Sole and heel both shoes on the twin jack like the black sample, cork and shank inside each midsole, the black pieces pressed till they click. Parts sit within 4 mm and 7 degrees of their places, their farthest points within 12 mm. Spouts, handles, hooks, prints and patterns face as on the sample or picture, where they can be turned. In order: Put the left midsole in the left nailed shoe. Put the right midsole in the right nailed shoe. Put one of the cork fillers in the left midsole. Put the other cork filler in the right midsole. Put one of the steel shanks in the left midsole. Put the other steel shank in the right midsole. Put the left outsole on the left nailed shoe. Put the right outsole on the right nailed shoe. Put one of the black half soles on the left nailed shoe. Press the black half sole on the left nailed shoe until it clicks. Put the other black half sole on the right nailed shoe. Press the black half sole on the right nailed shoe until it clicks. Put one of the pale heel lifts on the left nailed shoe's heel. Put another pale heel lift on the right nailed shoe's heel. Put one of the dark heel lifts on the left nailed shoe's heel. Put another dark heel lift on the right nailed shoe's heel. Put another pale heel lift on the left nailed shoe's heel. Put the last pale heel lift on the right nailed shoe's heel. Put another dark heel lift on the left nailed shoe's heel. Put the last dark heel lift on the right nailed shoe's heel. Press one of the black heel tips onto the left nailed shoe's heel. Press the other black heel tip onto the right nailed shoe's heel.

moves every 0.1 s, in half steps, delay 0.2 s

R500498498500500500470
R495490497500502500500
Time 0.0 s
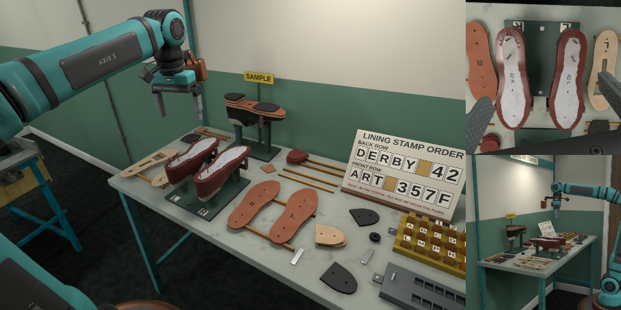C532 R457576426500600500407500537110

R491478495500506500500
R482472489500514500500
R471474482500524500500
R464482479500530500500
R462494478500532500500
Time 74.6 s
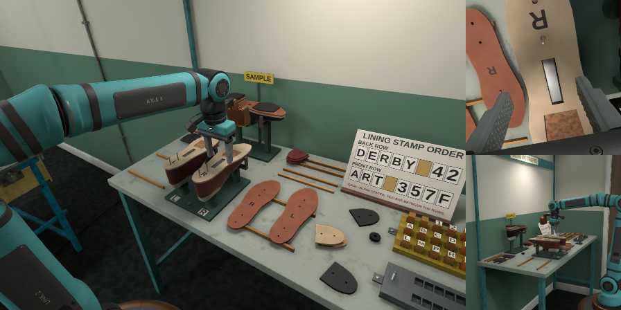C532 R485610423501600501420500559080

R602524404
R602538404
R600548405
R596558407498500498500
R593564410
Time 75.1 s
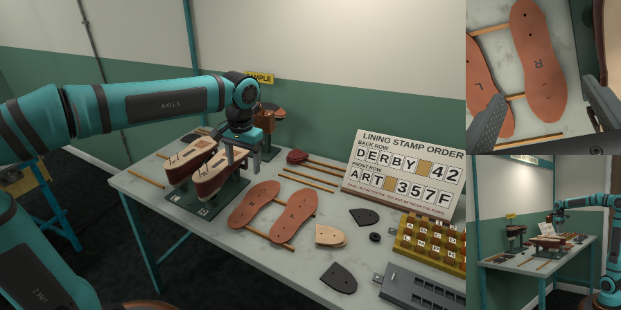C532 R504613407500600501420500559080

R587572415
R581578422
R565580437
R547578454
R526568472
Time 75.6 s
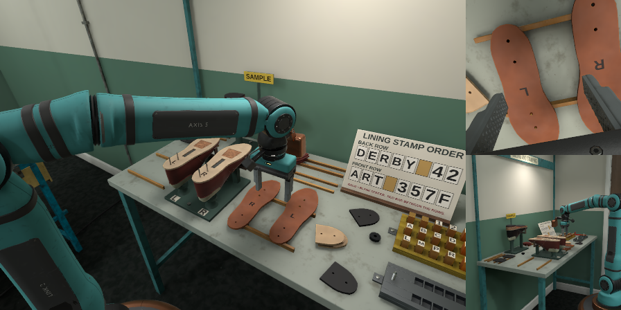C532 R522627390501600501420500559080

R512552486
R503532493
hold
hold
hold
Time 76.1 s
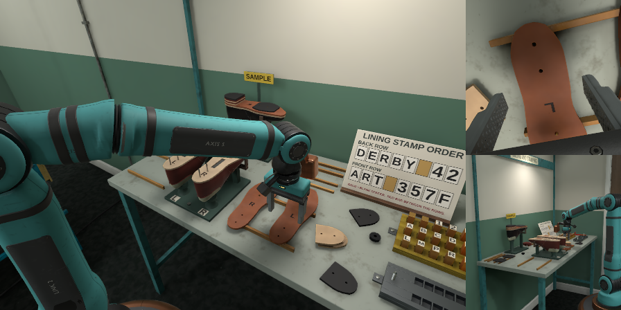C532 R527638386501600500420501559080

hold
R501512504
R505526507500500502500
R508540511
R508548509
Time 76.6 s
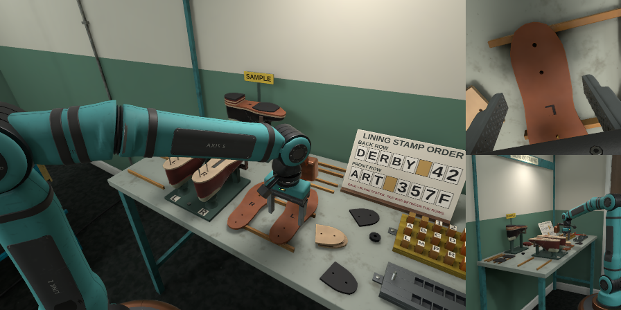C532 R528640386501600500420501559080

R503544508
R500534502
hold
R498508500
hold
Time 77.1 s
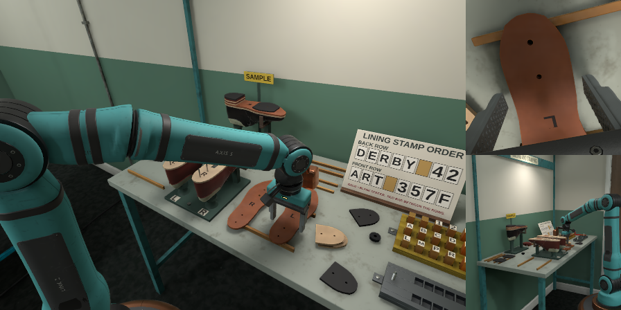C532 R529648388500600500420500559080

hold
R498498498500500500474
hold
hold
hold
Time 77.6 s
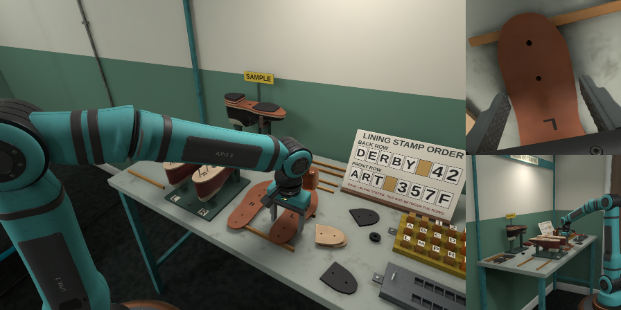C532 R529649388500600500420500559066

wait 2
R496476501
R492454503
R476424514
R458404527
R436394541
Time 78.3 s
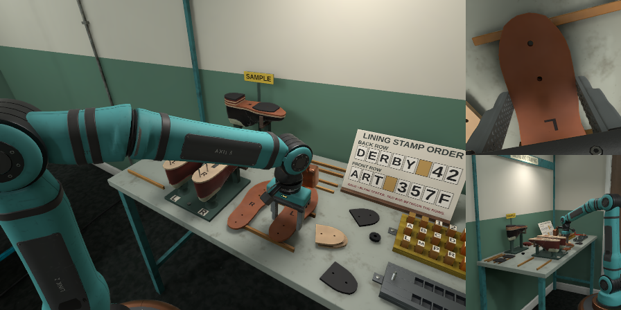C532 R528644388500600500420500559066

R421394551
R410396559
R405402562
R403404564
R401406567
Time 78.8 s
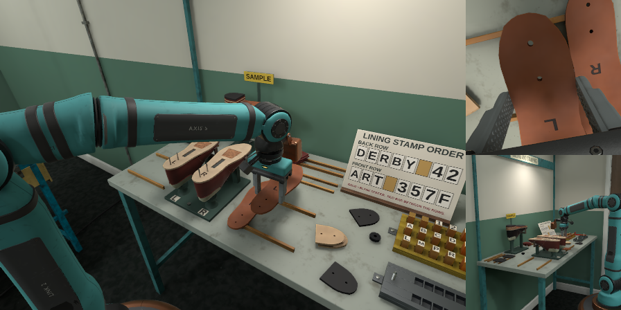C532 R513624398500600500420500559066

R397410567
R394416570
R390424571
R386434573502498500500
R383446578
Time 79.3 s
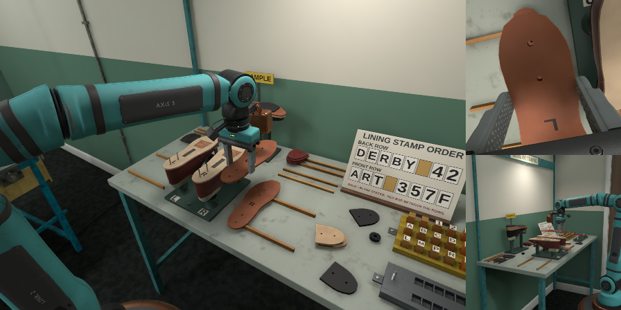C532 R493607411500600499420501559066

R379460578
R377474581
R375484581
R377494581
R381504578
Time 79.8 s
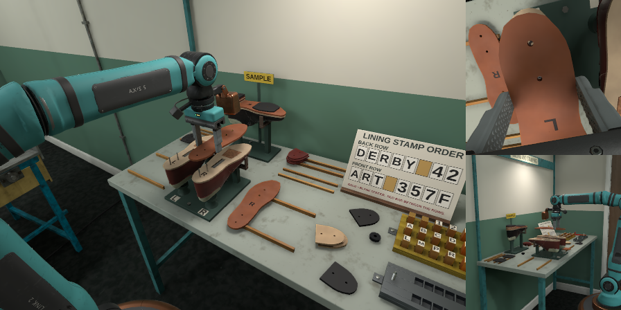C532 R470600426501600500419501559066

R395520568
R414532557
R443540538
R467540522
R485528508
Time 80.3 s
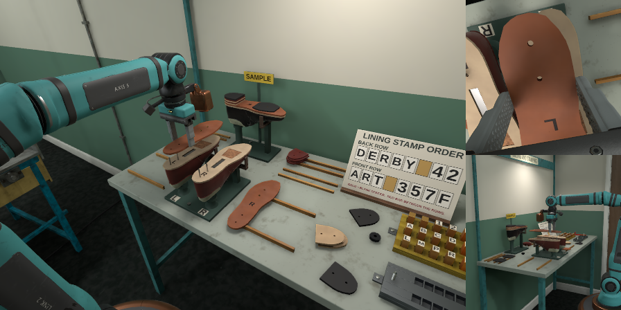C532 R451603438501600500419501559066

hold
hold
hold
hold
hold
R500502498
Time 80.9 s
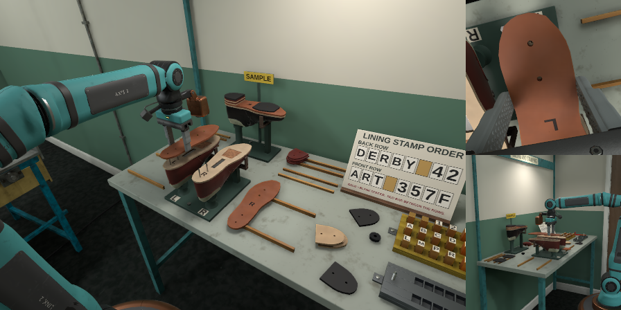C532 R449607440500600500419500559066

R500504498
R498508498
R498510498
R498510498
R500512498
R500512498
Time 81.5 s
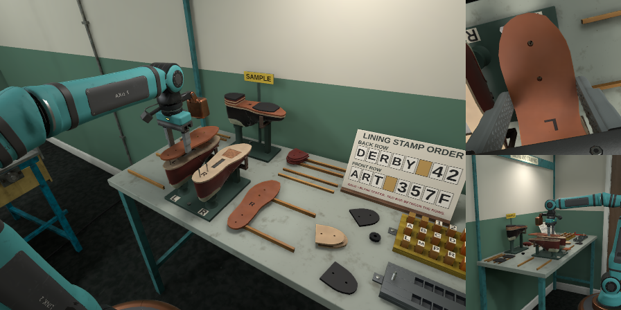C532 R449609440500600500419500559066

R500512498
R500512498
R500512498
R500512498
R498512498
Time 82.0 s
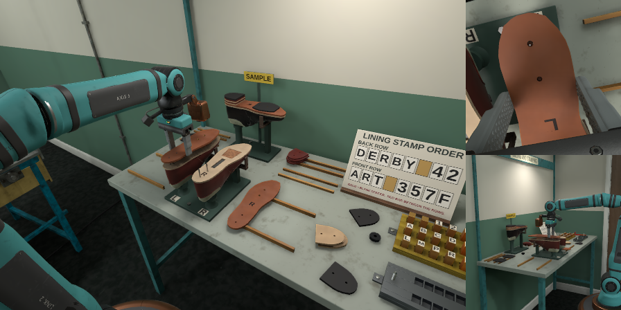C532 R449612440500600500419500559066

R498512498
R498514498
R498516498
R498518498
R498516498
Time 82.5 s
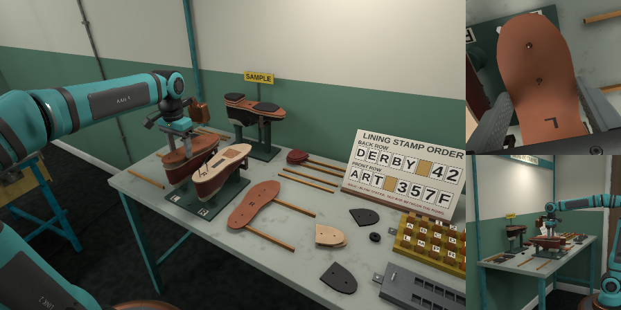C532 R449614440501600501419500559066

R500516498
R500516498
R500518498
R498516498
R498518498
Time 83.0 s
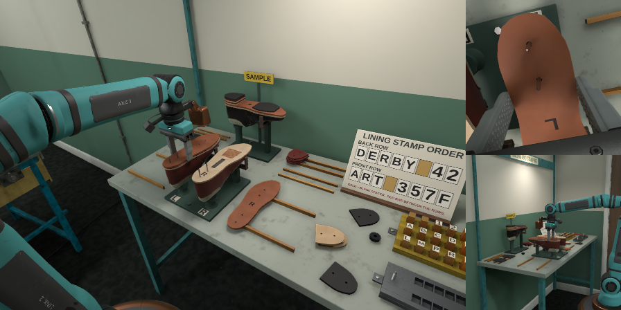C532 R449617440501600501419500559066

R498520498
R500522498
R500524498
R500524498
R500524498
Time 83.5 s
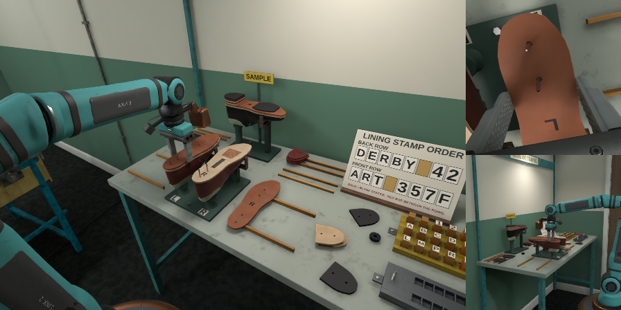C532 R449618440501600501419500559066

R500522498
hold
hold
hold
R500508500498500502510
R500498500498500502514
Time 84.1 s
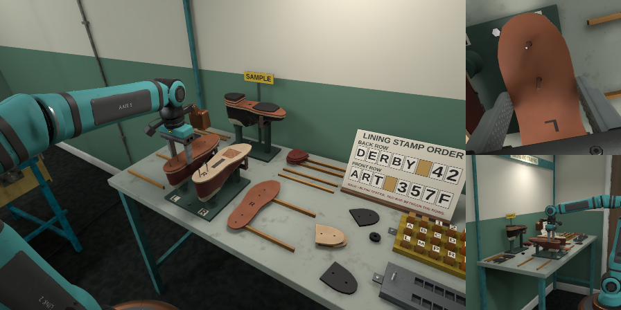C532 R449619440501600501419500559066

R500474500
R499446494
R508422487
R521410478
R545408462
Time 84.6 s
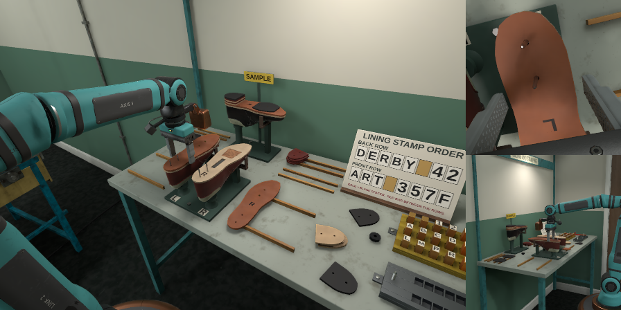C532 R449616440500600500419500559080

R568418442
R587440427
R600462415
R605484410500498498500
R609498407
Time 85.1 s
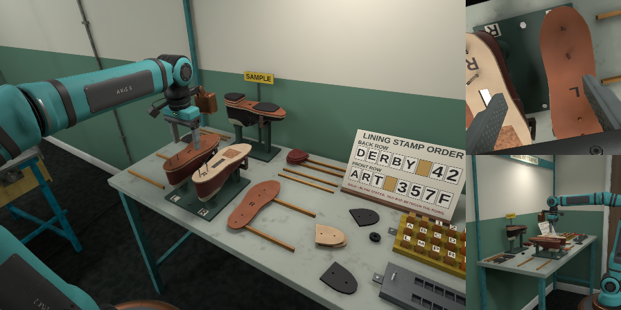C532 R460601431499600501419499559080

R609512407
R609522409
R605540412
R598558417
R582584428
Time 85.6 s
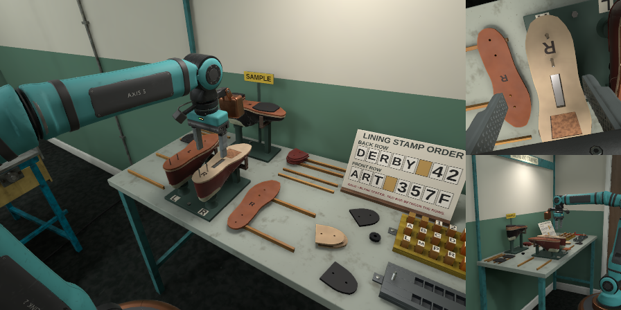C532 R482602414500600501419499558080

R565604441
R544620458
R528624473
R514616484
R505602491
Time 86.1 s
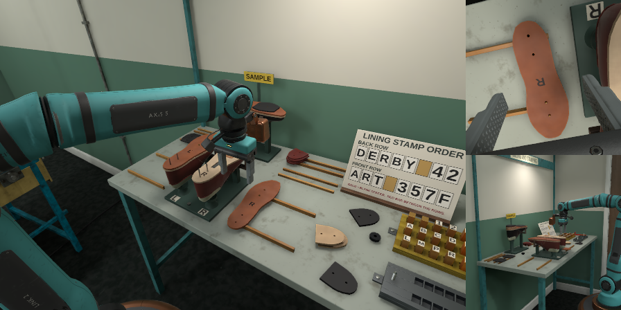C532 R496620402500600501419499558080

R499578496
R498556498
R498532498
R498516498
hold
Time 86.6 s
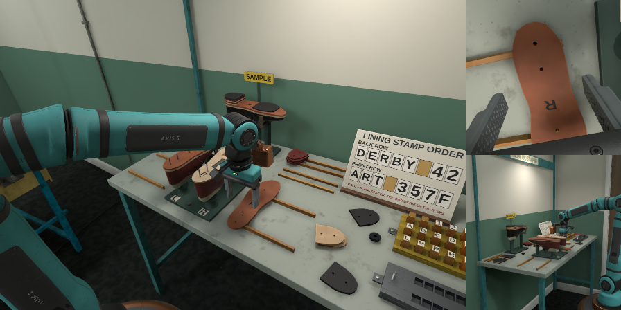C532 R497637401500600500419500558080

hold
hold
R503512504
R505526507
R508542511
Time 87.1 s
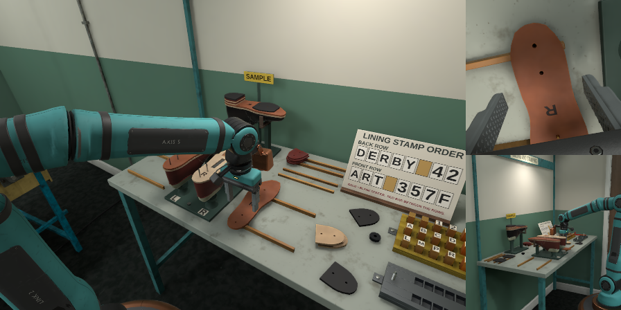C532 R498639401500600500419500558080

R508548511
R505544507
R501534504
hold
R498508498
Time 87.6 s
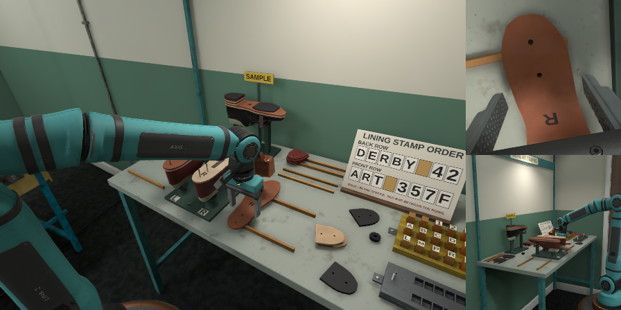C532 R499648403500600500419500558080

hold
hold
R498498500500500500474
R498498500
hold
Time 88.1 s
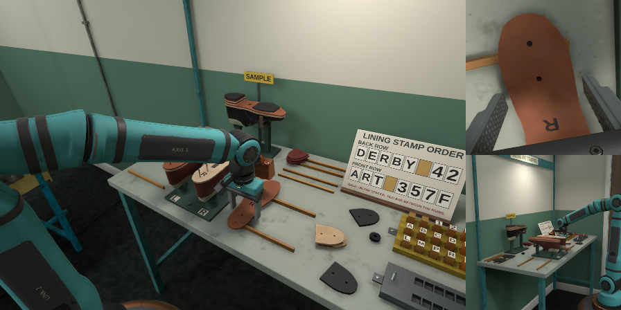C532 R499649403500600500419500558080

hold
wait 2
R500478498
R500454498
R501420496500506500500
R503390493500510500500
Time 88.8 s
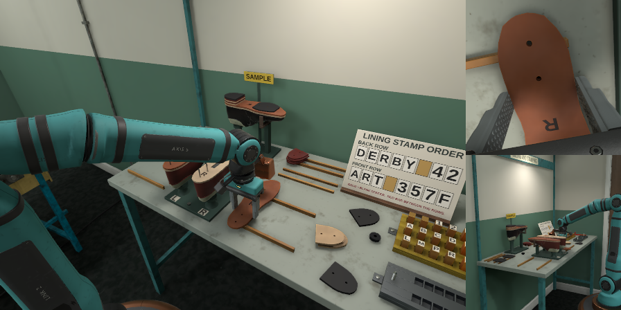C532 R499647403500600500419500558066

R499370496500514500500
R494360501500514500500
R478360512500514500500
R461364524
R440378542500502500500
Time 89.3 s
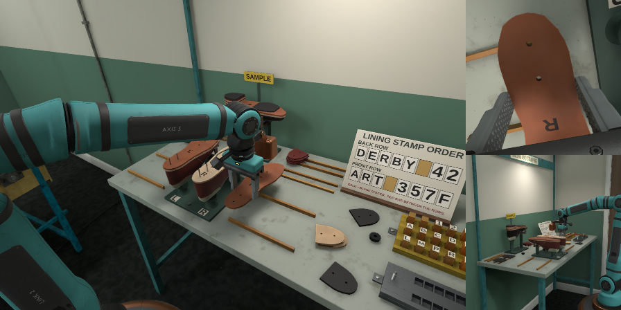C532 R499623403500600500424500565066

R424394555500496500500
R410416567500490500500
R404438570502488500500
R411472563502488500500
R427500552502490500500
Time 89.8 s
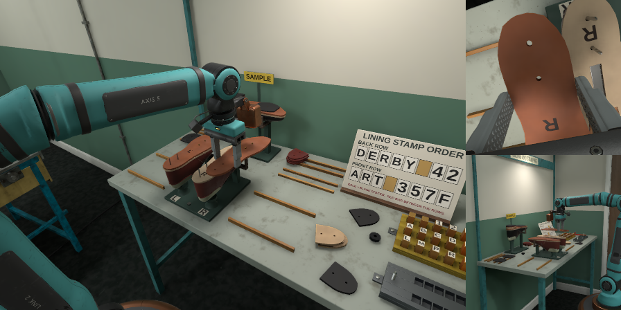C532 R485604414501600499422501563066

R451524534
R473532519
R487526506
hold
R498504500
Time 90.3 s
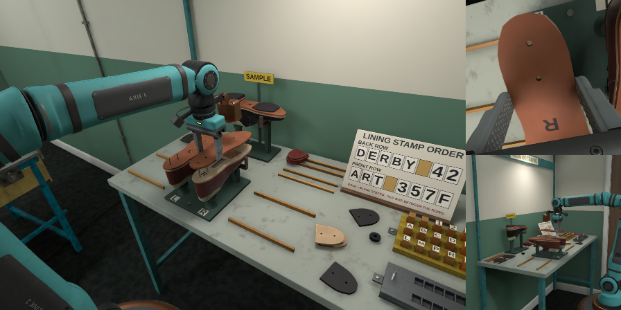C532 R475606421500600500420500560066

hold
hold
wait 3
R500502498
R500506498
R498508498
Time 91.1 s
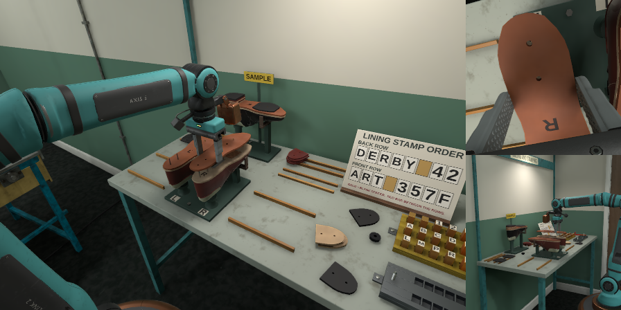C532 R475607421500600500420500559066

R498510498
R498510498
R500512498
R500512498
R500512498
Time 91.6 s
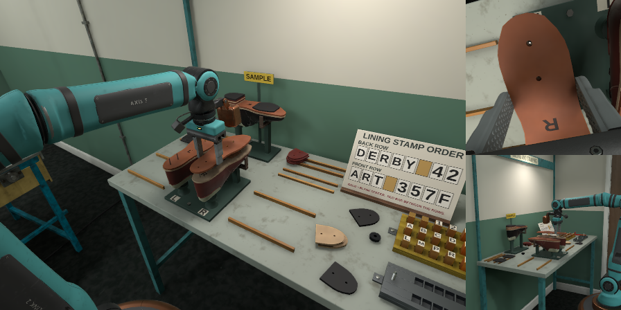C532 R475610421500600500420500559066

R498512498
R498512498
R498512498
R500512498
R500514498
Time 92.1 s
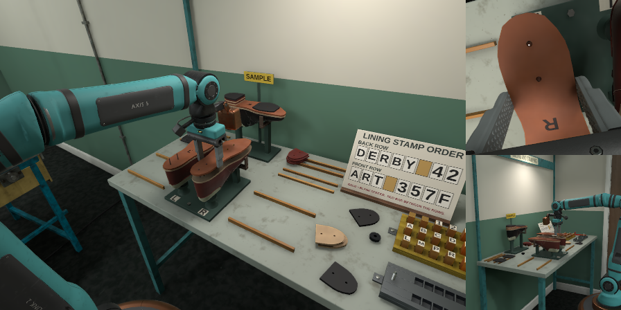C532 R475612421500600500420500559066

R500514498
R498514498
R498514498
R498514498
R498514498
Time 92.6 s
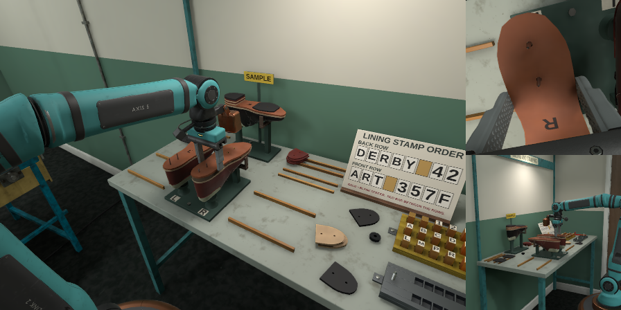C532 R475615421501600501420500559066

R498516498
R498516498
R500514498
R500516498
R500520498
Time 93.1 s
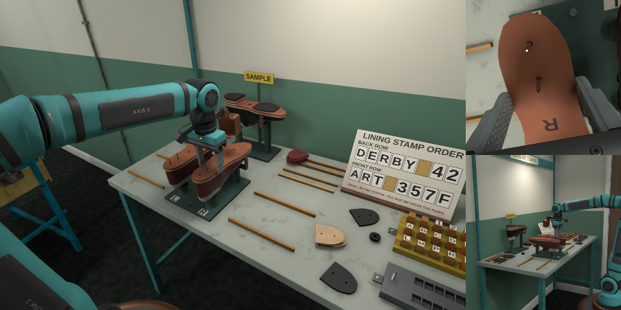C532 R475617421501600501419500559066

R500522498
R500524498
R500526500
R500526500
hold
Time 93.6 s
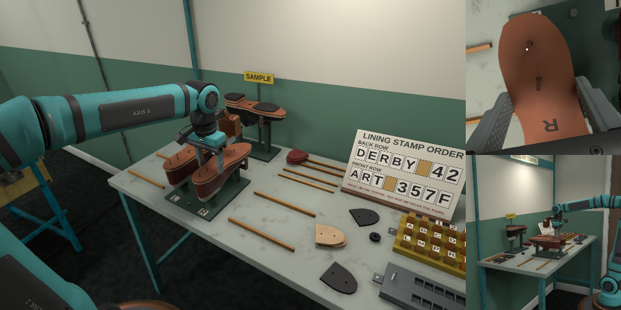C532 R475618421501600501419500559066

R500522500
hold
hold
R500508500498500502510
R500496500498500502539
R500474502498498502500
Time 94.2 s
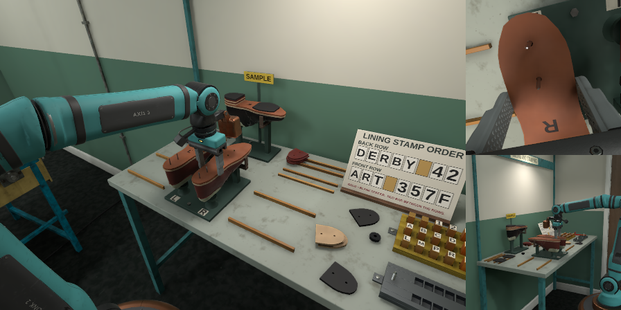C532 R475619421501600501419501559066

R501442506500494500500
R500418522500486500500
R495408545500478500500
R486412575500468500500
R476428601500460500500
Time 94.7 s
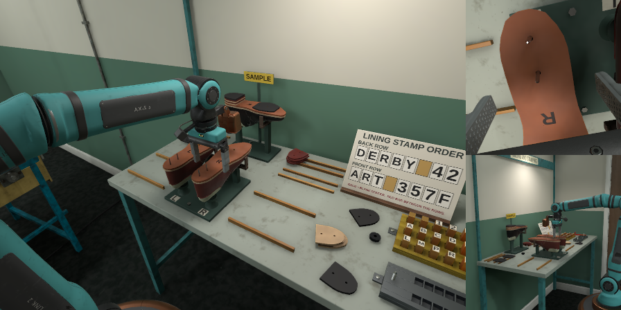C532 R475612423500600500417500556105

R467452621500452500500
R461474632500450502500
R457492637500448502500
R454506639500448502500
R454520641502448502500
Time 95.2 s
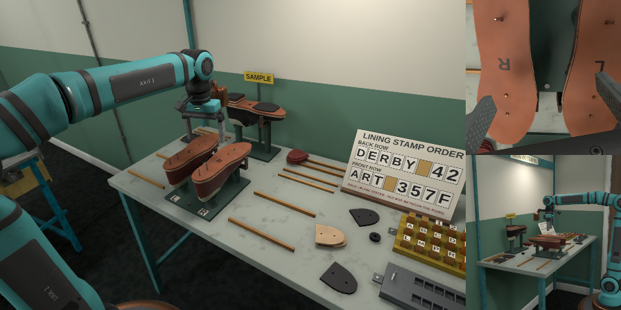C532 R470601444500600499405500530105

R452528642502448502500
R452536642502448502500
R452540640502448502500
R454542639502448500500
R454544639500448500500
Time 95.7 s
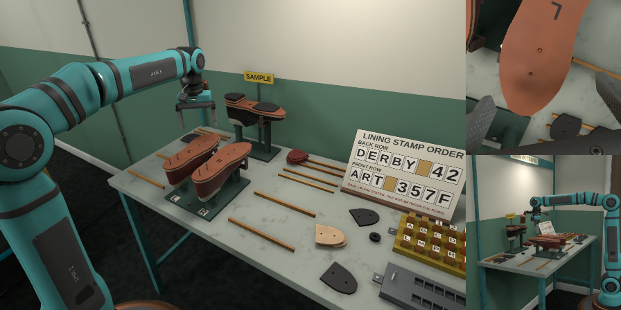C532 R460605471500600500400500495105

R454546639500448500500
R454546639500450502500
R455548637500450502500
R457548635502450502500
R459552634502448502500
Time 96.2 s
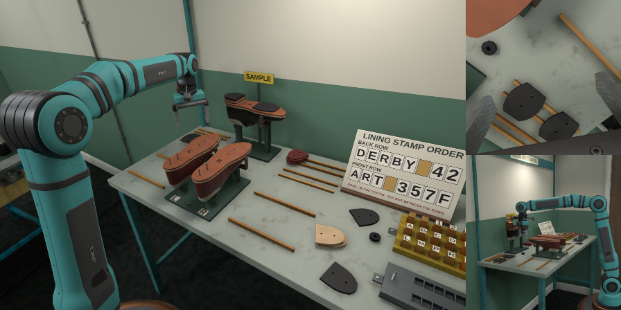C532 R451614499500600499408500460105

R459556632502448500500
R462564630500450500500
R463570622500454500500
R470574602500462500500
R476574577502470502500
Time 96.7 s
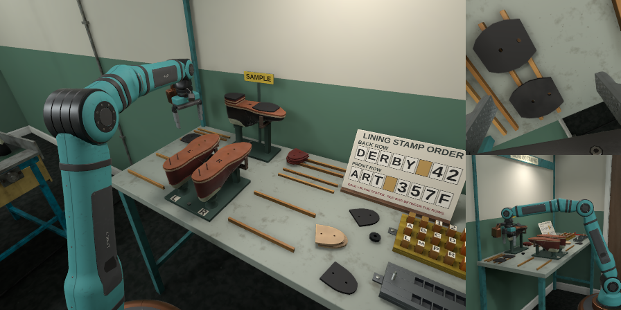C532 R443625525500600499427499431105

R487564547
R494552523502490502500
R497532509
R498516500500498500500
R500504498
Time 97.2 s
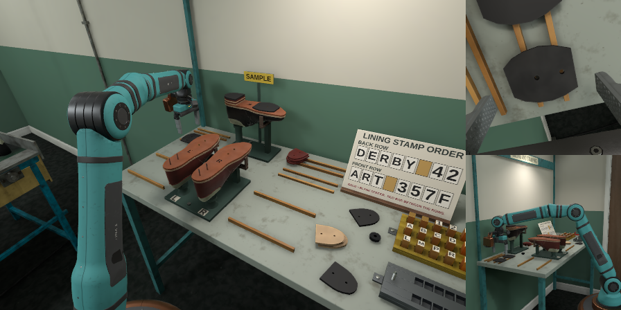C532 R439639538500600499440499420105

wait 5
R502496498
hold
hold
R502512498
R502526498500498502500
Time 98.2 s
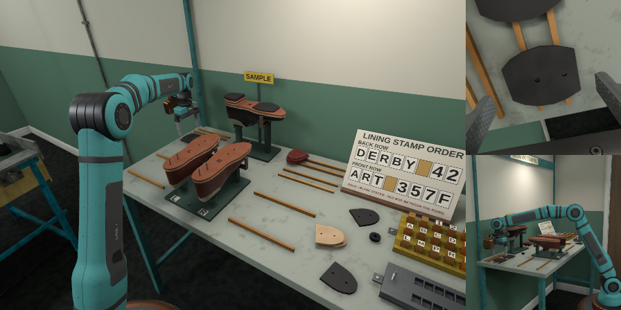C532 R439640538500600499440499420105

R502542500
R502546500
R502542500
R502532498
R500520498
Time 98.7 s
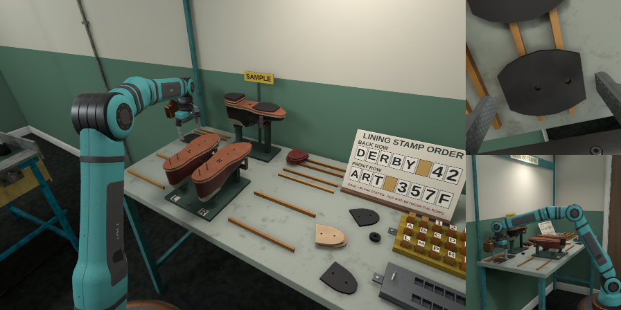C532 R439647538499600499441499419105

hold
hold
hold
R502498498500500502484
hold
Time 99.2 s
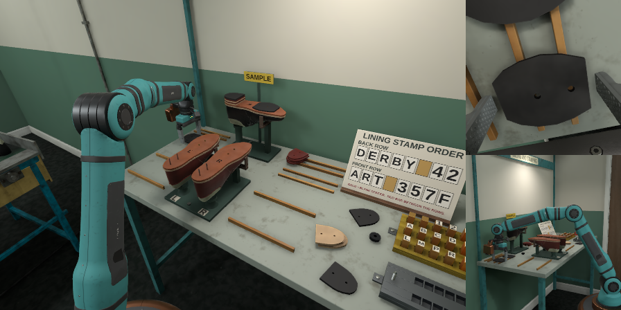C532 R439650538499600499441499419105

hold
R500496498500500500497
R500496498
hold
hold
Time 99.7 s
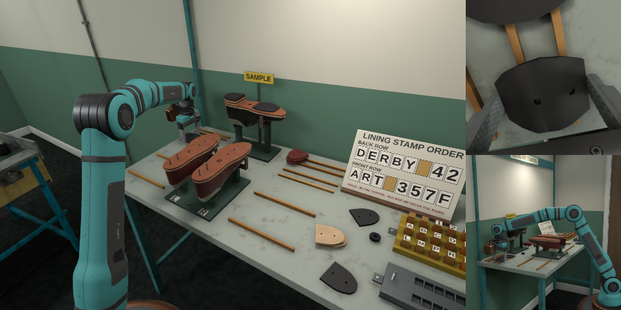C532 R439650538498600499441498419087

hold
R500498498500500500518
hold
hold
hold
